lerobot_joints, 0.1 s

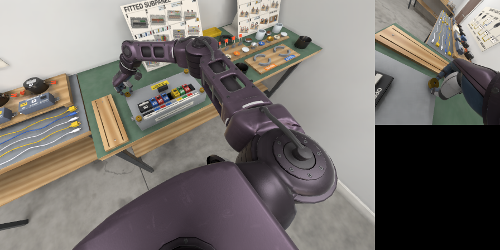R joints 85 19 -98 59 117 -51 -46, 598 8 928, 0 0 -100, 25 97 0, 7, tips 9 25 104, 13 53 105, 6 37 53, -9 35 48, -18 34 44. Torso joints 672. Base. Camera 109 -34 1374, 41 -23 -88, -50 -87 0
{"j1.pos": 85.2, "j2.pos": 18.7, "j3.pos": -97.9, "j4.pos": 59.2, "j5.pos": 117.2, "j6.pos": -50.9, "j7.pos": -46.3, "grip.pos": 9, "thumb_x.pos": 9.5, "thumb_y.pos": 25.4, "thumb_z.pos": 103.9, "index_x.pos": 12.9, "index_y.pos": 53.4, "index_z.pos": 105.4, "middle_x.pos": 5.6, "middle_y.pos": 37.4, "middle_z.pos": 53.2, "ring_x.pos": -8.6, "ring_y.pos": 34.8, "ring_z.pos": 47.9, "little_x.pos": -17.9, "little_y.pos": 34.0, "little_z.pos": 43.6, "t1.pos": 672.2, "forward.pos": 0.0, "left.pos": 0.0, "turn_left.pos": 0.0}

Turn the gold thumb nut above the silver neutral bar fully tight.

{"j1.pos": 88.2, "j2.pos": 20.8, "j3.pos": -103.3, "j4.pos": 67.0, "j5.pos": 110.8, "j6.pos": -42.7, "j7.pos": -27.9, "grip.pos": 0, "thumb_x.pos": 18.6, "thumb_y.pos": 56.7, "thumb_z.pos": 88.8, "index_x.pos": 19.6, "index_y.pos": 20.7, "index_z.pos": 87.5, "middle_x.pos": 5.6, "middle_y.pos": 37.7, "middle_z.pos": 52.8, "ring_x.pos": -8.9, "ring_y.pos": 35.1, "ring_z.pos": 47.4, "little_x.pos": -17.3, "little_y.pos": 33.4, "little_z.pos": 44.1, "t1.pos": 672.2, "forward.pos": -0.1, "left.pos": 0.0, "turn_left.pos": 0.0}
